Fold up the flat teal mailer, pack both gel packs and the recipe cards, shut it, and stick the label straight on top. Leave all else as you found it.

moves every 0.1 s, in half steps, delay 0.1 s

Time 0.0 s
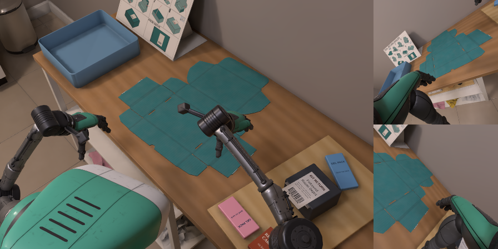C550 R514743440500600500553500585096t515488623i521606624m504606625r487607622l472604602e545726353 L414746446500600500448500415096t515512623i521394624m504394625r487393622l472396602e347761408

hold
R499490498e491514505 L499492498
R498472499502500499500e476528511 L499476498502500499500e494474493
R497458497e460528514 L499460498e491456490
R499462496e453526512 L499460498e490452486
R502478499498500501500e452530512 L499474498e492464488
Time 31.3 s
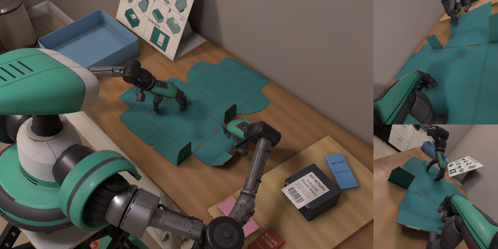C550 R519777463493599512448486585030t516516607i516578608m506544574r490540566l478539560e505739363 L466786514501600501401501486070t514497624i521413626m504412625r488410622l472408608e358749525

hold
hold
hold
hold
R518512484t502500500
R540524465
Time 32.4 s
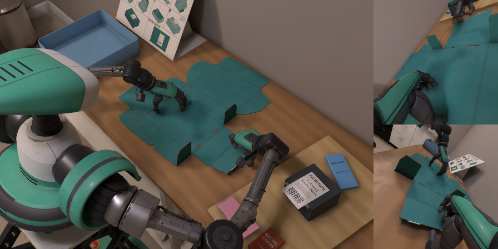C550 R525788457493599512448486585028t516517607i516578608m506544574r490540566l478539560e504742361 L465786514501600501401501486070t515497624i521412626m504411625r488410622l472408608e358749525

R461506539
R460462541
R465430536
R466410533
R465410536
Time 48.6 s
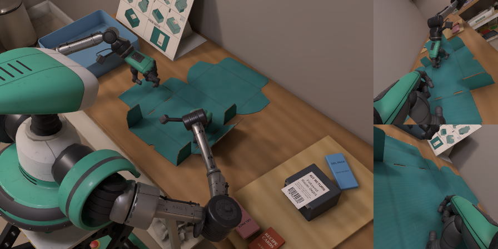C550 R489791488501600502510498599029t516517607i516578608m506544574r490540566l478539560e505747380 L449770533513599494411514544029t516484607i516423607m506457574r490460566l479461560e346741527

L560550595500482500500
L555548588502482501500
L536534558
L518514524504494499500
hold
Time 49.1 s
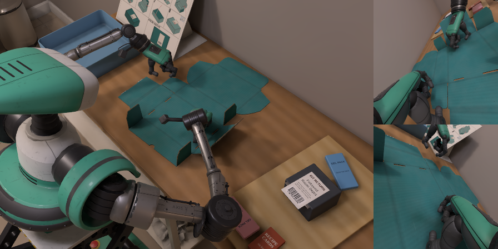C550 R489791488501600502510498599029t516516607i516578608m506544574r490540566l478539560e505747380 L460780552512599495406513533029t516484607i516423607m506457574r490460566l479461560e360744527

hold
hold
hold
hold
L503504503
Rt501498501
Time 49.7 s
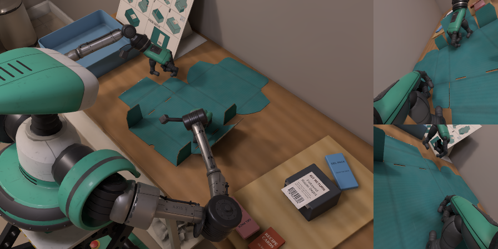C550 R489791488501600502510498599029t516516607i516578608m506544574r490540566l478539560e505747380 L461780552513599496406514532029t516484607i516423607m506457574r490460566l479461560e359744527

L503502503
Rt500498501
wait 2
L511520507e509498502
L517536514
Rt500497501 L522548517
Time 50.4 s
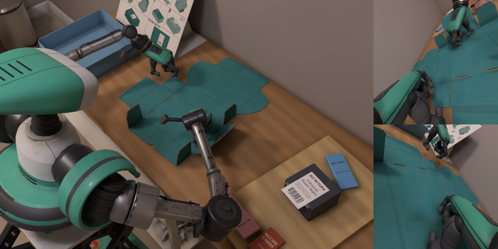C550 R489791488501600502510498599029t515517607i516578608m506544574r490540566l478539560e505747380 L461782553513599496406514532029t516484607i516423607m506457574r490460566l479461560e360744527

L521544515
L515538508
L511526501
L511514495
L514506490
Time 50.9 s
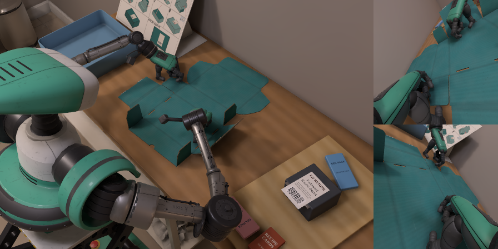C550 R489791488501600502510498599029t515516607i516578608m506544574r490540566l478539560e505747380 L465790555513599496406514532029t516484607i516423607m506457574r490460566l479461560e366747525

L512506490
Lt500499500
hold
Rt501498501
Lt502498499
L507500496
L506486498
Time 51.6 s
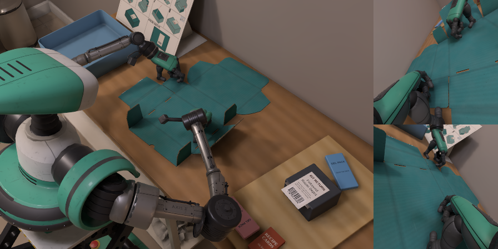C550 R489791488501600502510498599030t514516607i516578608m506544574r490540566l478539560e505747380 L466790554513599496406513532030t514484607i516423607m506457574r490460566l479461560e366747525

Rt501499501 L507470496t503498499
L510460493
L513462488t503498499
L516466485t503498499
L520468482
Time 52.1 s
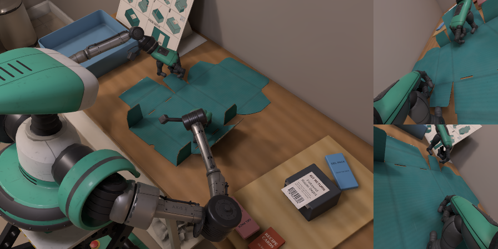C550 R489791488501600502510498599029t515517607i516578608m506544574r490540566l478539560e505747380 L467782553513599496406514532029t515484607i516423607m506457574r490460566l479461560e366745526

Rt501498501 L523470479t504498499
L510482491
L488504514
L471528529t503500500
Rt501498501 L472544531t499502501
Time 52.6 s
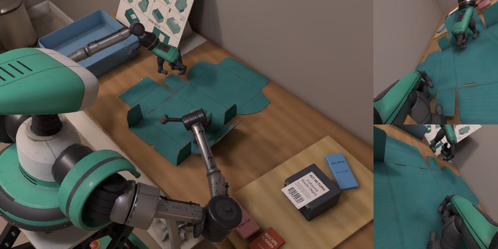C550 R489791488501600502510498599029t515517607i516578608m506544574r490540566l478539560e505747380 L466779554513599496406514532027t519481606i516423607m506457574r490460566l479461560e366744527

L486554515t498502501
L505554496t497502501e503514495
L525534478
L540500467t499500500
L546468459
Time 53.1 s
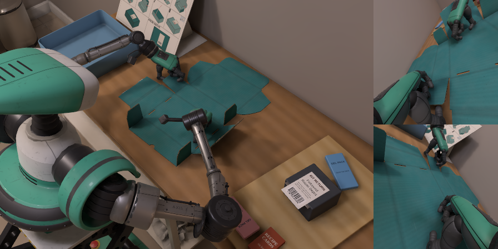C550 R489791488501600502510498599029t515517607i516578608m506544574r490540566l478539560e505747380 L467788553513599496406514532029t516484607i516423607m506457574r490460566l479461560e366746525

L544450460
L544448460
L551458454
Rt500498501 L557480447
L561502444
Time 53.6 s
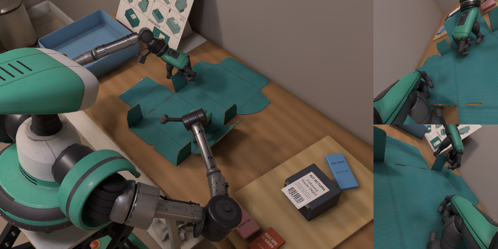C550 R489791488501600502510498599029t515517607i516578608m506544574r490540566l478539560e505747380 L480777540513599496406514532029t516484607i516423607m506457574r490460566l479461560e374744525

L557526447t500500499e540504488
L551544454t500499499
L538552466
L525550478t500500499
L514536490
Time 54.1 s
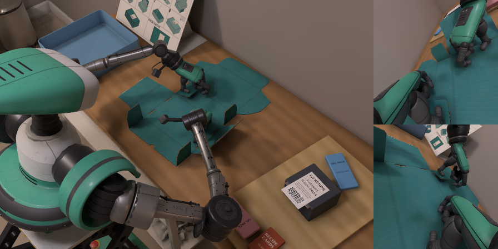C550 R489791488501600502510498599029t515517607i516578608m506544574r490540566l478539560e505747380 L490785530513599496406514532028t516483607i516423607m506457574r490460566l479461560e382746522

L506520498
L492496509t501501500
L474462526
L459430545
L451418554
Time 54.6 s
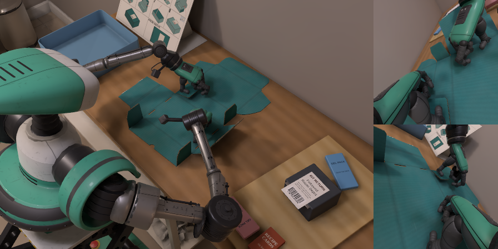C550 R489791488501600502510498599029t515517607i516578608m506544574r490540566l478539560e505747380 L487780534513599496406514532028t516483607i516423607m506457574r490460566l479461560e379745523

L441428553
L430440552498504501500
L418462545499506502500e437480519
L406484536499510502500
Rt501497502 L397502526499512502500
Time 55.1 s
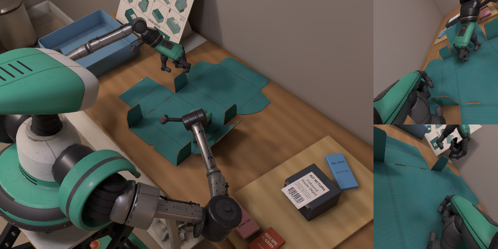C550 R489791488501600502510498599029t515517607i516578608m506544574r490540566l478539560e505747380 L468767545513599496407514535028t517483607i516423607m506457574r490460566l479461560e365740528

L396516521498512501500
L397528518498512501500
L400540515498512501500
L403550512499512502500
L407554509499512502500
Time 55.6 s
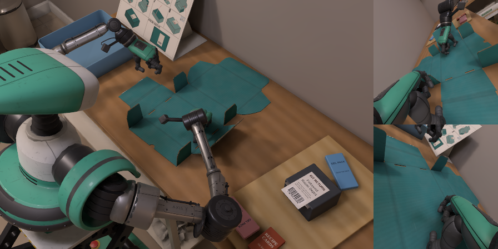C550 R489791488501600502510498599029t515516607i516578608m506544574r490540566l478539560e505747380 L445773549513599494411514543029t517483607i516423607m506457574r490460566l479461560e348741527

L427544507
Rt500498502 L462524505498504501500
hold
hold
hold
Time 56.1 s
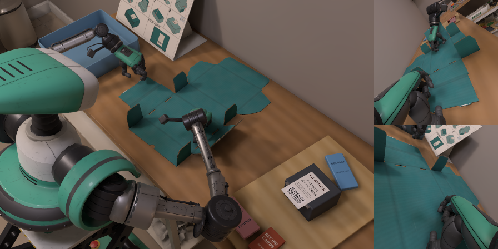C550 R489791488501600502510498599029t515517607i516578608m506544574r490540566l478539560e505747380 L432780550513599493413514547029t517483607i516423607m506457574r490460566l479461560e337741525

L502520499e498498501
L501538498500502500500
L501548498
L503546495
L503536495
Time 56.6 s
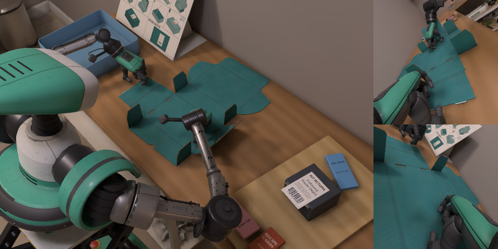C550 R489791488501600502510498599029t515517607i516578608m506544574r490540566l478539560e505747380 L432788549512599493413514548029t517483607i516423607m506457574r490460566l479461560e336743524

Rt500497502 L505524496
L510512493
L514506490
L512506492t499500500
hold
